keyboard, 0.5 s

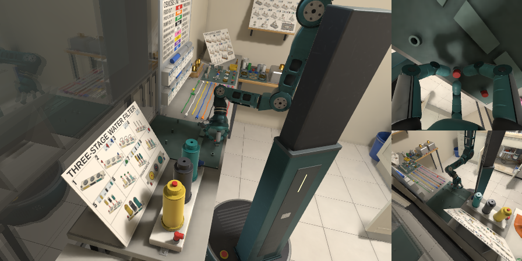R 161 684 911, 0 100 0, 1 0 100, 29, tips 0 -22 137, 20 11 137, -20 11 137. Base. Camera 697, 5 56 82, 100 -9 0

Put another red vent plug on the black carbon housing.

> f3 x14 thumb 0 7 -1 index -6 -3 0 middle 8 -5 0
